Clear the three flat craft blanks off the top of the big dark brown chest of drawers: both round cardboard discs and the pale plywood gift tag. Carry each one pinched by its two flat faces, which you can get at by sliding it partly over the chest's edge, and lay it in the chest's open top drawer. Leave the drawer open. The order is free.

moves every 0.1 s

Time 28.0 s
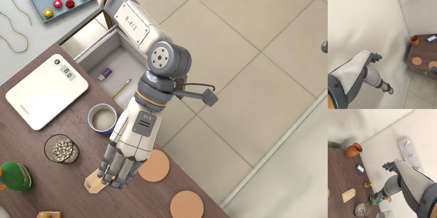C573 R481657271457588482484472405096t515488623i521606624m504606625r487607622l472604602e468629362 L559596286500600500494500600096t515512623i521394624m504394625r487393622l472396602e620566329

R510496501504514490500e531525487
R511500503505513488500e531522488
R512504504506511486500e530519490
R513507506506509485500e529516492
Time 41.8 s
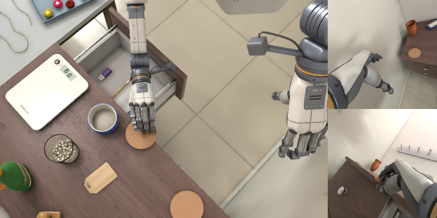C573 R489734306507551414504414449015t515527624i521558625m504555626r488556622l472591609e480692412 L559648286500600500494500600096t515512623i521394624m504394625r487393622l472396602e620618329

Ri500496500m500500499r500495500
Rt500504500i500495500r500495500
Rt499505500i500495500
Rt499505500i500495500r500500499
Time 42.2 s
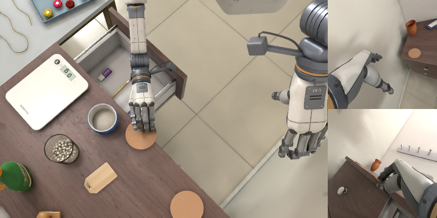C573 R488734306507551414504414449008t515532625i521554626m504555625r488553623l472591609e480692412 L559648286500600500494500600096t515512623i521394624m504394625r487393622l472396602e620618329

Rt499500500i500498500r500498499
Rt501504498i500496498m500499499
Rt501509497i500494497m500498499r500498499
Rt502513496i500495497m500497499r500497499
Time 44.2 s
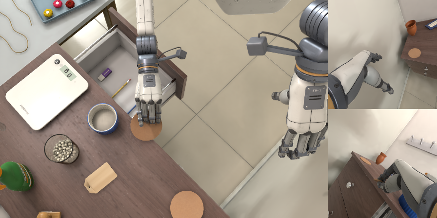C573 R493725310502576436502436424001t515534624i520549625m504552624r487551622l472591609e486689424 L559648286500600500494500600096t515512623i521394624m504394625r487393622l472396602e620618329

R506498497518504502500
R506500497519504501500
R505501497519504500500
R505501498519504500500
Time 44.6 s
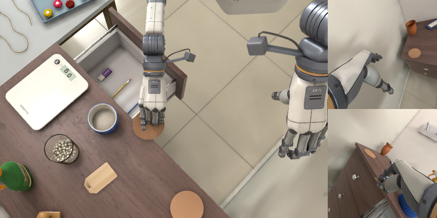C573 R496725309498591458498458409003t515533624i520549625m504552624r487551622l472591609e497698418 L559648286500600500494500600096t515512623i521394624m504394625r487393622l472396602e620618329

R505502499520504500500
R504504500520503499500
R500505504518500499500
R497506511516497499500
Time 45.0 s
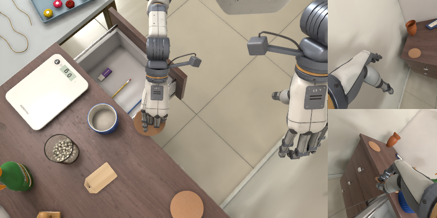C573 R497724310498598481497481402007t516530625i520549625m504554625r487553622l472591609e497703407 L559648286500600500494500600096t515512623i521394624m504394625r487393622l472396602e620618329

R492507518513492500500t500515496i500498499m500497499r501498499l501499500
R487508524509488500500e476485513
R483509531507484500500e476478526
R480507534504482499500t499513496l500498500e475471531
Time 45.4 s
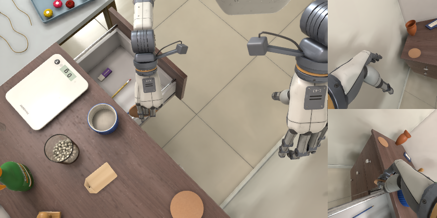C573 R492726322500600491516491402000t516535624i520549625m504552624r488553622l473590609e487697412 L559648286500600500494500600096t515512623i521394624m504394625r487393622l472396602e620618329

R480503534502480499500t499510497i500496499m500498500r500499499e477468531
R480502533501481500500
R481505530500482500500i500494498m500498499l500499500
R483511526499482499500
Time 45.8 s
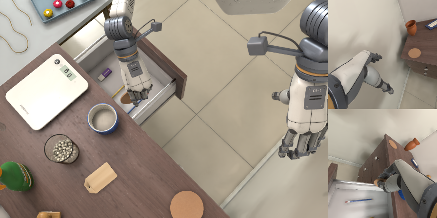C573 R483728336503600491542491410000t516536624i521550626m504552625r488553621l473587609e480684424 L559648286500600500494500600096t515512623i521394624m504394625r487393622l472396602e620618330

R486521520497484498500
R489530514495487497500i499493497l500499500
R492541508494489496500
R494548502493490495500
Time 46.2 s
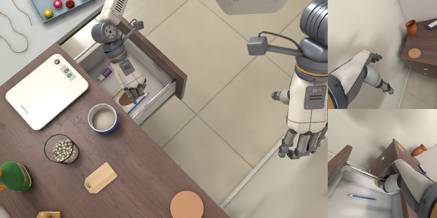C573 R479743341511598485557481420000t516536624i521550625m504552625r488553621l473586609e481684425 L559648286500600500494500600096t515512623i521394624m504394625r487393622l472396602e620618330

R494552500492490494500t498509497l500499500
R494552499492491494500
R495548499493492495500
R496542500494494496500
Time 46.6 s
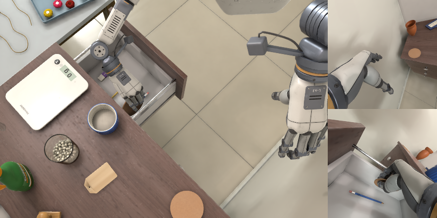C573 R478764340523594476564467431000t516536624i521550625m504552625r488553621l473585609e483694413 L559648286500600500494500600096t515512623i521394624m504394625r487393622l472396602e620618330

R496533500496496498500r499500500l500499500
R497523500498497499500
R498514501
R499507501
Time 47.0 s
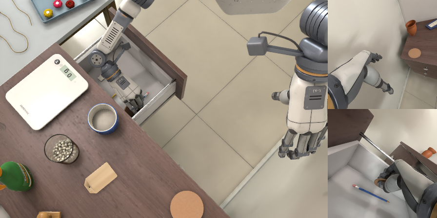C573 R478773340526593473566463435000t516536624i521550625m504552625r487553622l472584609e483698403 L559648286500600500494500600096t515512623i521394624m504394625r487393622l472396602e620618330

hold
hold
hold
R499504501t498508497m500497498r501499500l500499500
R498508501500501500500
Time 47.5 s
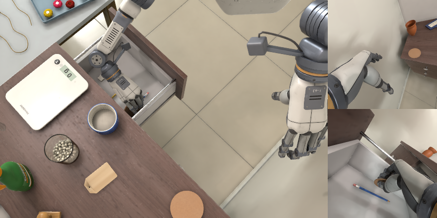C573 R478774340526593474566463434000t516536624i521550625m504552624r487553622l472584609e483698402 L559648286500600500494500600096t515512623i521394624m504394625r487393622l472396602e620618330

R496510503501501500500
R494511505502501501500
R492512508503500503500
R491511508503500503500
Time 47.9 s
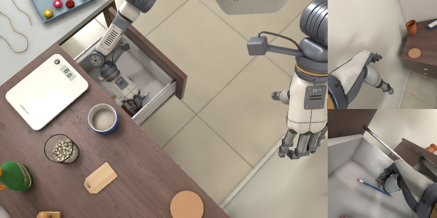C573 R476778342524594476566466433001t515534624i521550625m504551624r488552622l472583609e483699399 L559648286500600500494500600096t515512623i521394624m504394625r487393622l472396602e620618330

R492510507502500502500
R494509507503500502500
R496507505
Rt500512497i499494498l500499500
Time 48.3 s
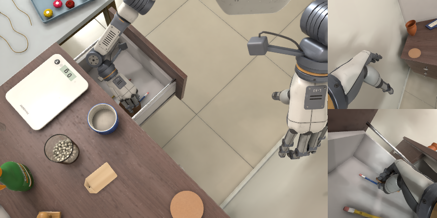C573 R474779344523594476567467433006t514532624i521551626m504555624r488554622l472583609e482698397 L559648286500600500494500600096t515512623i521394624m504394625r487393622l472396602e620618329

R499506504
hold
Rt500510498i500495498m500495499l500499500
R498506504504501503500t500504499i500498499m500498499r500499500l501500500
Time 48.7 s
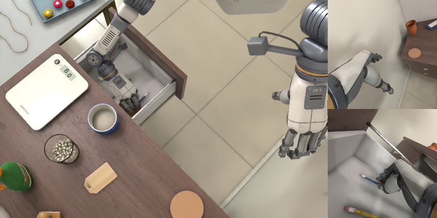C573 R474780344523594476567467433007t514531625i521551626m504555624r488554622l472582609e482698397 L559648286500600500494500600096t515512623i521394624m504394625r487393622l472396602e620618329

R497507505506501504500t500499500i500501500m500501500r500501500l500502500
R496508507507500505500t500498499i500503500m500503500r500503500l500504500
R494507508508500506500t499498499i500505500m500504500r500505500l500505500
R493505509508500506500t499488499i500524499m500518500r499519499l500513497
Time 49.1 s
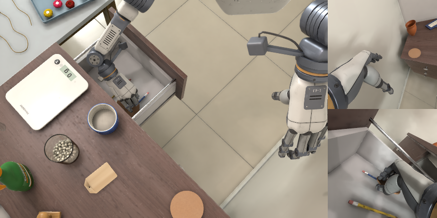C573 R472782346517597483568476431017t516524625i520553625m503559625r487559623l472586609e481698400 L559648286500600500494500600096t515512623i521394624m504394625r487393622l472396602e620618330

R492502510508500506500t499474499i500540498m501527500r499535497l500518493
R494493508506500505500t500463497i499541498m501539498r501540496l500511496
R497484505504500504500t500473498i500530499m501528501r500531499l500507496
R504474502503500502500t501488498i500513500m500519500r501515500l500503498
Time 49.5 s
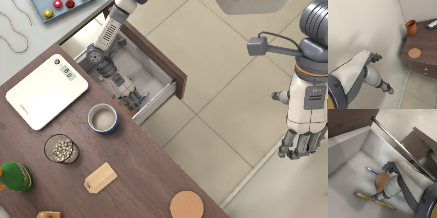C573 R469779350509599491570487429095t515489623i520600624m504599625r487603621l472602604e480695406 L559648286500600500494500600096t515512623i521394624m504394625r487393622l472396602e620618330

R510466498502499502500i501503501
R516459495503498503500i501502500
R521454493504498503500m500501500
R523453491503498503500
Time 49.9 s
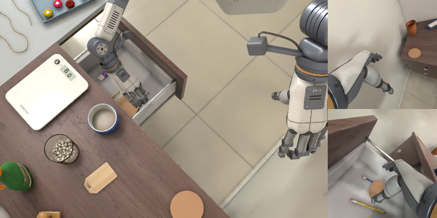C573 R474762348505600496571494430096t515488623i521605624m504606625r488607621l472604602e478688417 L559648286500600500494500600096t515512623i521394624m504394625r487393622l472396602e620618330

R524454489503499503500
R524457484503501502500
R524462477502504501500
R523469470501508500500
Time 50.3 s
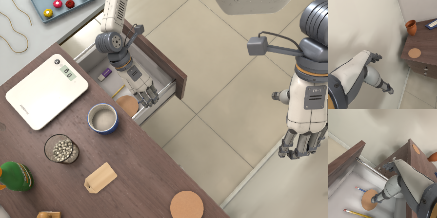C573 R483743341500600500570500429096t515488622i521605624m504606625r488607621l472604602e473682419 L559648286500600500494500600096t515512623i521394624m504394625r487393622l472396602e620618329

R522474465500511500500
R522478460499513499500
R522481456498515498500
R521483455498516498500
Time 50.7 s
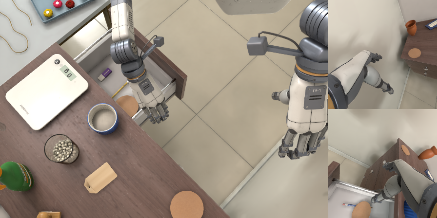C573 R493733324501600500556499417096t515488622i521606624m504606625r488607621l472604602e471686408 L559648286500600500494500600096t515512623i521394624m504394625r487393622l472396602e620618330

R521482455498516499500
R521483455498516499500e511519459
R521484455498516499500e517520456
R519487454498516500500
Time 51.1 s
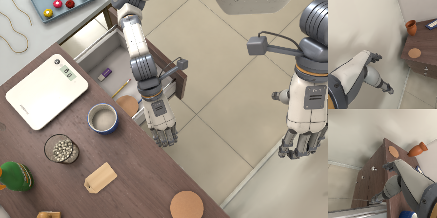C573 R502726304502600498536497407096t515488622i521606624m504606625r488607621l472604602e475694390 L559648286500600500494500600096t515512623i521394624m504394625r487393622l472396602e620618329

R517490451499517500500
R516495449501518501500
R515499449502518502500
R514502448503518502500
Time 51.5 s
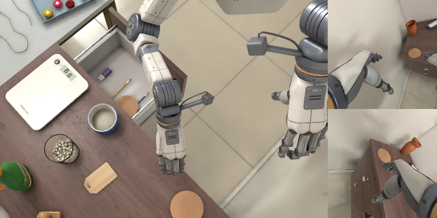C573 R510724283499600500512500401096t515488622i521606624m504606625r488607621l472604602e486698367 L559648286500600500494500600096t515512623i521394624m504394625r487393622l472396602e620618329

R513504446503519501500
R512504446503518501500
R511505448504517501500
R509506453503515501500
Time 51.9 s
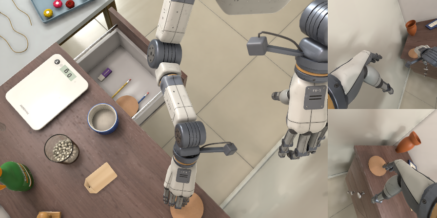C573 R516726260498600507485507401096t515488622i521606624m504606625r488607621l472604602e502692344 L559648286500600500494500600096t515512623i521394624m504394625r487393622l472396602e620618329

R507508459502513500500
R504509468502509500500
R502509477501505500500
R500508485500503499500
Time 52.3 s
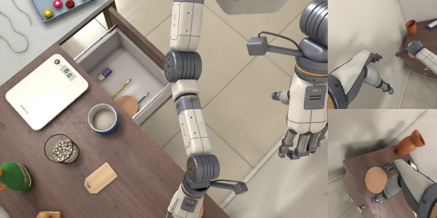C573 R519729246498599512472511405096t515488622i521606624m504606625r488607621l472604602e512679331 L559648286500600500494500600096t515512623i521394624m504394625r487393622l472396602e620618329

R499506492
R499504497
hold
hold
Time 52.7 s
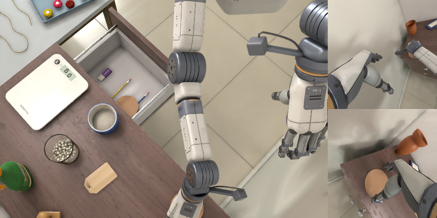C573 R519730244499599512471511405096t515488622i521606624m504606625r488607621l472604602e514676329 L559648286500600500494500600096t515512623i521394624m504394625r487393622l472396602e620618329

hold
R500500500
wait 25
R502501500499499501500
R504502501498499502500
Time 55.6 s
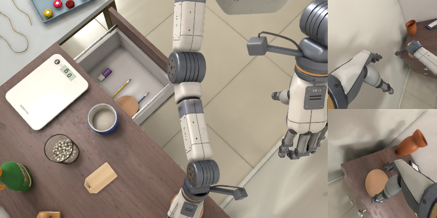C573 R520731244498599510472509405096t515488622i521606624m504606625r488607621l472604602e514676329 L559648286500600500494500600096t515512623i521394624m504394625r487393622l472396602e620618329

R505504503
R505505508499501501500
R508504516499504500500
R511503525500507500500
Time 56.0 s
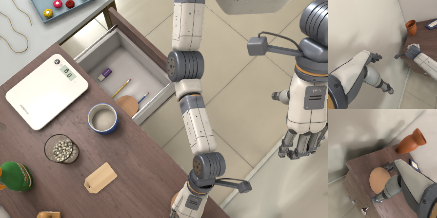C573 R522732249497600508468507406096t515488622i521606624m504608625r488607621l472604602e514682333 L559648286500600500494500600096t515512623i521394624m504394625r487393622l472396602e620618329

R513503528500508500500
R514503527501508500500e495516515
R511502519501506499500m500498501e492508508
R506501511e494503503
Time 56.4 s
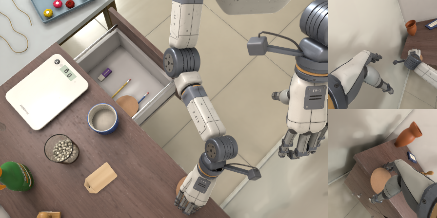C573 R527732258498600507459506409096t515488622i521606624m504609625r488607621l472604602e512690340 L559648286500600500494500600096t515512623i521394624m504394625r487393622l472396602e620618329

R502497505502501500500m500497501e496498499
R500493501m500497501e496495496
R499493499e497496496
R499496499m499500500
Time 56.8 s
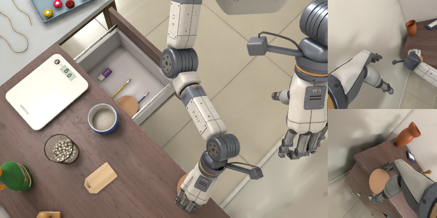C573 R527730259498600509458507409096t515488622i521606624m504605626r488607621l472604602e510689339 L559648286500600500494500600096t515512623i521394624m504394625r487393622l472396602e620618329

Rm500501500
hold
hold
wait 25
R501501503497500501500t500512502i500495501m500495499r500494500l500497502
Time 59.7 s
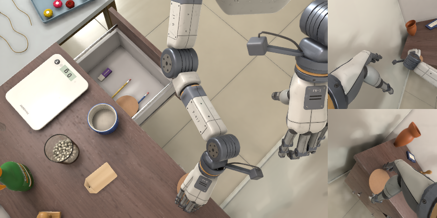C573 R527729259498600509458507409096t515488622i521606624m504606626r488607621l472604602e510688339 L559648286500600500494500600096t515512623i521394624m504394625r487393622l472396602e620618329

R503502507493500501500e491510512
R505505513488500503500i500493501m500496500r500494500e487516520
R507506517484500504500t499506500i500495500m500494500r500494500
R508506518483499505500t500505500i500495500r500494500
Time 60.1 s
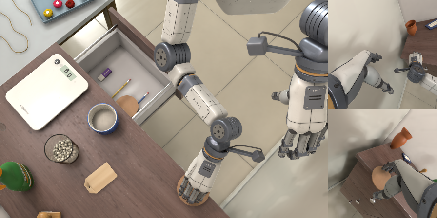C573 R529731263494600492458490410083t515500624i521597626m504600625r488599621l472601604e506695347 L559648286500600500494500600096t515512623i521394624m504394625r487393622l472396602e620618329

R507505516482499505500t500505500i500496500m500495500r500494500
R505505511483500506500t500507500i500496500m500495500r500494500l500503498
R504506507483500507500i500496500m500495500r500494500
R503505505483500508500t500505500i500496500m500495500r500494500
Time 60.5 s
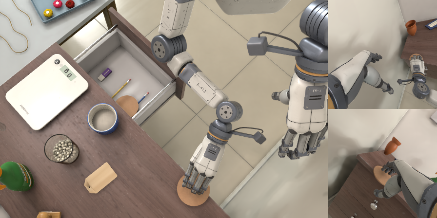C573 R530733267483592464461460417068t515508624i521591626m504592625r488590621l472604602e504701358 L559648286500600500494500600096t515512623i521394624m504394625r487393622l472396602e620618329

R502505504483500508500t500504500i500496500m500495500r500494500l500501500
R502505503483500508500t500504500i500496500m500495500r500494500
R501505502483500508500t500504500i500496500m500495500r500495500
R500503500483500508500i500496500m500495500r500495501
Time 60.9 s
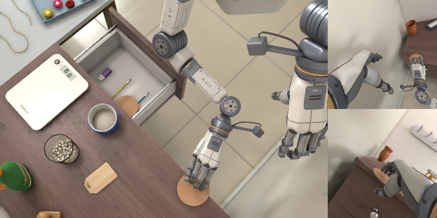C573 R530734267473577442467436431058t515513624i521586626m504586625r488583621l472605602e504704363 L559648286500600500494500600096t515512623i521394624m504394625r487393622l472396602e620618329

R500503499483500508500t500503500i500495500m500495500r500495500
R499502498483500507500t500503500i500495500m500495500r500495500
R499502498484500507500t500497500i500495500m500495500r500495500e507498492
R499501498487500506500i500495500m500495500r500495500
